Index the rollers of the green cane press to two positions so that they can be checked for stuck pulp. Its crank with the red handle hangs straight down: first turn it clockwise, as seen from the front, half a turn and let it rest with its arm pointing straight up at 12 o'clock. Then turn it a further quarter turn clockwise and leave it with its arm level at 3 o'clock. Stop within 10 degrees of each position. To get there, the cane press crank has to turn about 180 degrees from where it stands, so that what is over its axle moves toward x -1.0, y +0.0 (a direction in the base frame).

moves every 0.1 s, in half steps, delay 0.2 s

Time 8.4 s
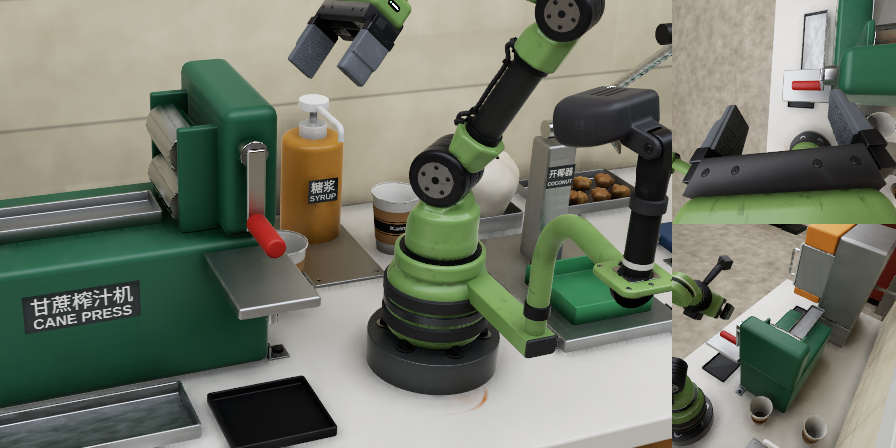C525 R503596551450570449445519581094

hold
R502504498504496500500
R504510494510492498500
R506516490518484498500
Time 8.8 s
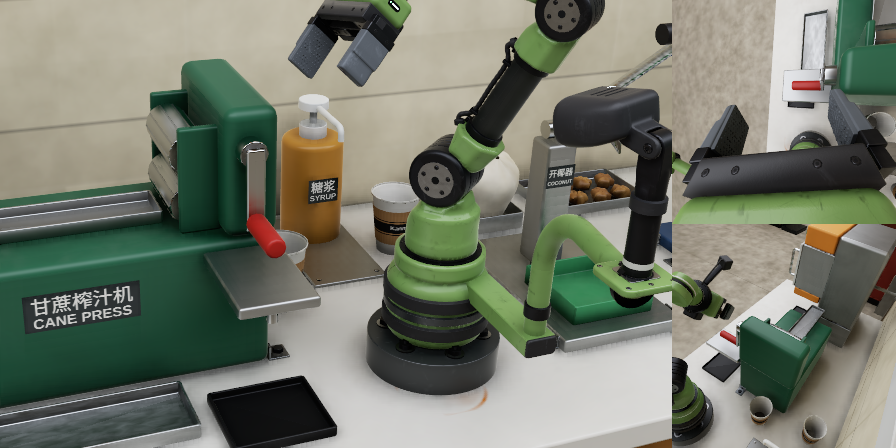C525 R503596551450570449444519581094

R508522486524476500500
R506526482530470500500
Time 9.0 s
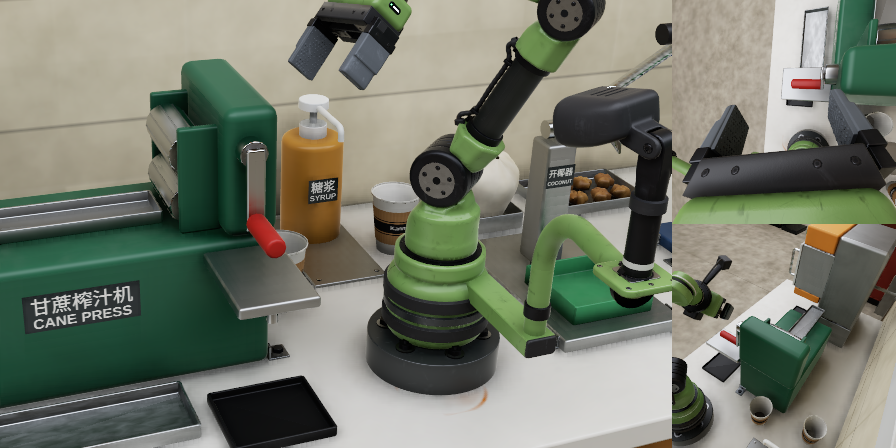C525 R504597550452572450442517580094

R506528482532468502500
R502528482534466504500
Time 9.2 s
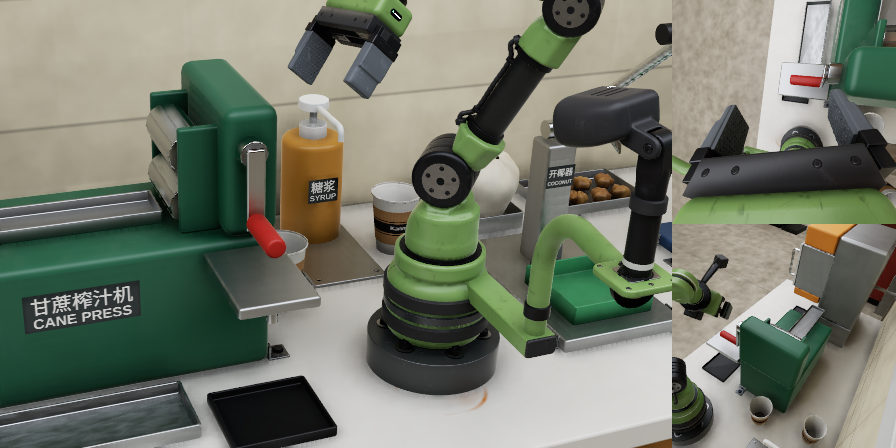C525 R504600548457577453434508575094

R500526482532468504500
R498528482534468504500
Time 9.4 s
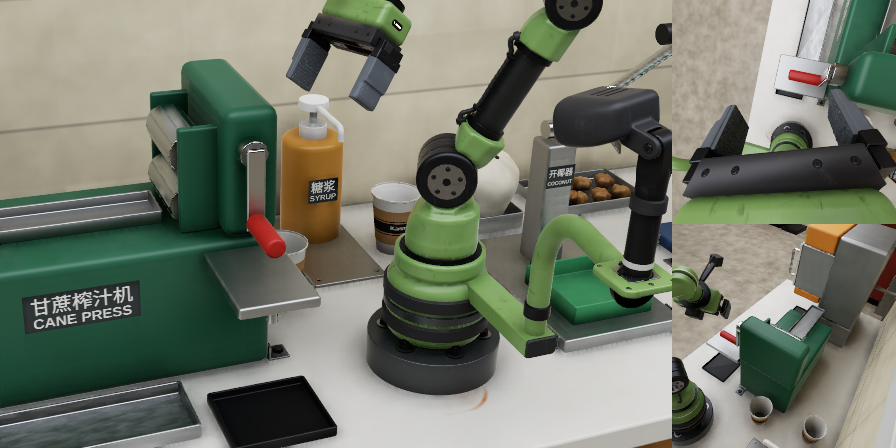C525 R505602547460580456428502570094

R496530482534470504500
R494532482534470506500
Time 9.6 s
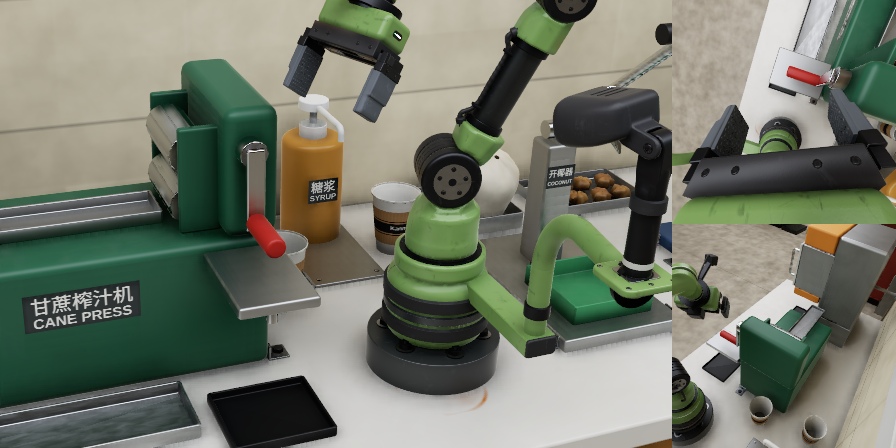C525 R505605545463585462420492560094

R492534482534470506500
R490534484536472506500
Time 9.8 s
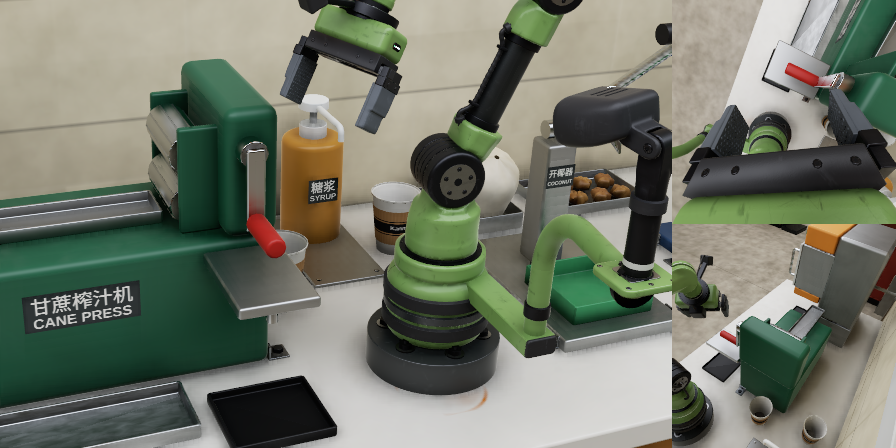C525 R504607544465587466416487553094

R488534484536472506489
R488536484538474506500
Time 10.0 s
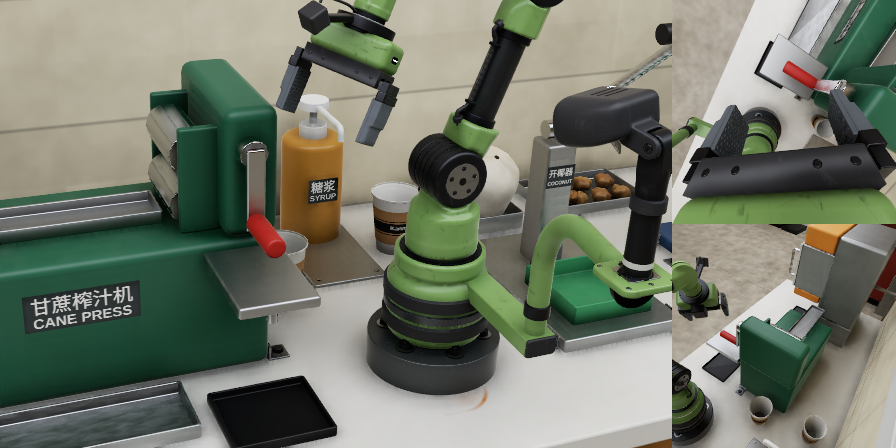C525 R503611542466590475411478541094

R488536484538474506478
R488536486538476508500
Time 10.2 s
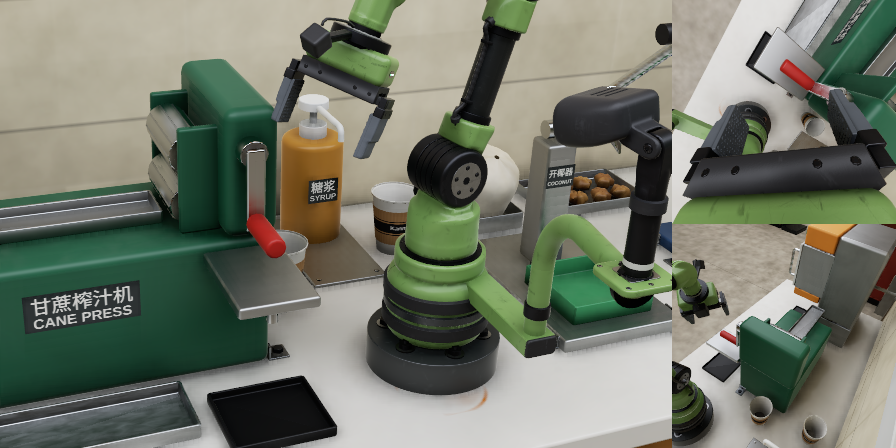C525 R502613541466592480409473533084

R486536486538476508489
R486536488538476508500
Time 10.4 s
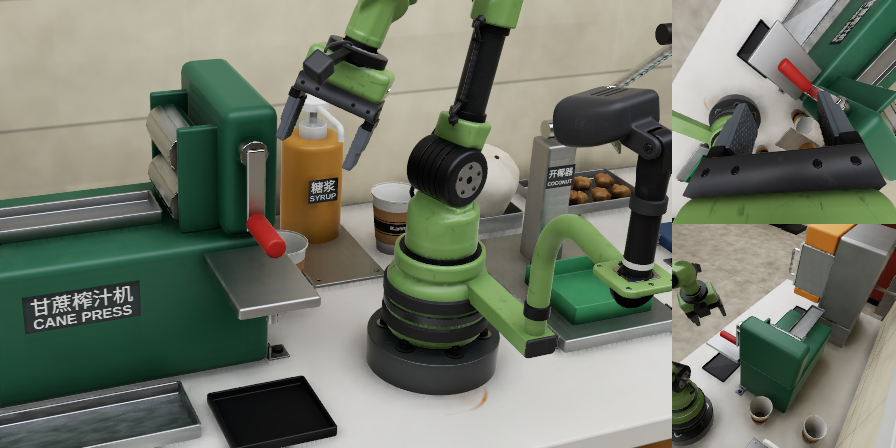C525 R501616539465593489408468522071

R488536488538474508489
R488534490536474508500
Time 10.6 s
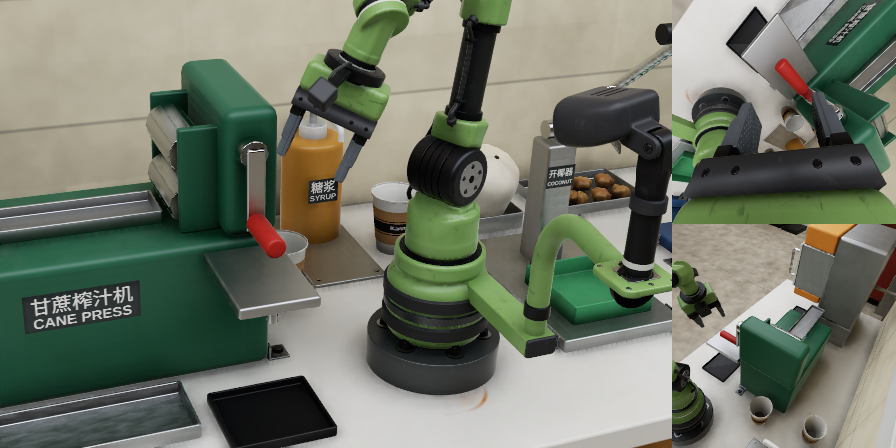C525 R500620538463593497408463511060

R488534490536474508500
R488536492536474508500
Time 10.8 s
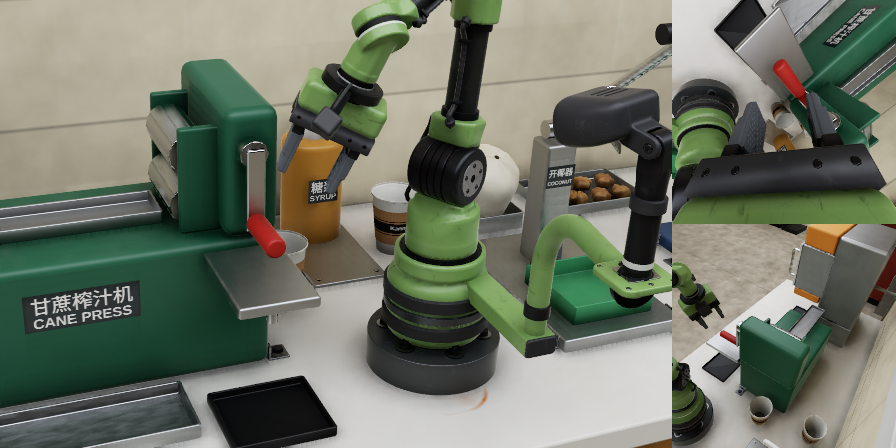C525 R499624537459591507409459496049

R490536492538474508500
R492530494534476506500
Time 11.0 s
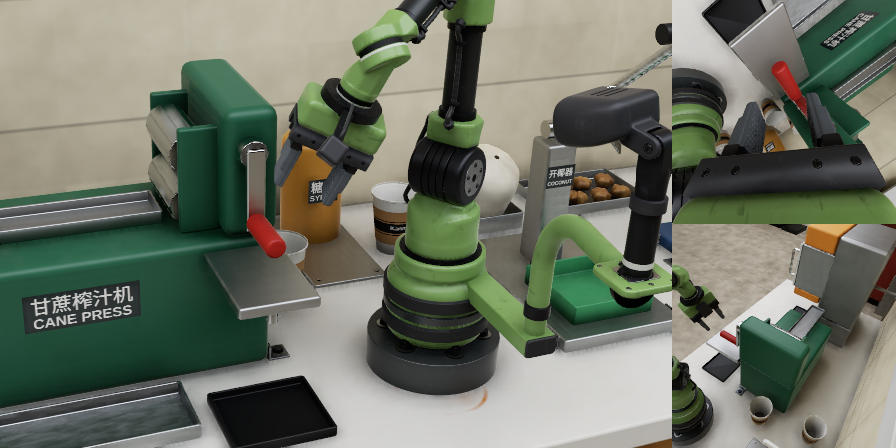C525 R498626536457589512410458487049

R494524494526482504500
R496514496516488502500
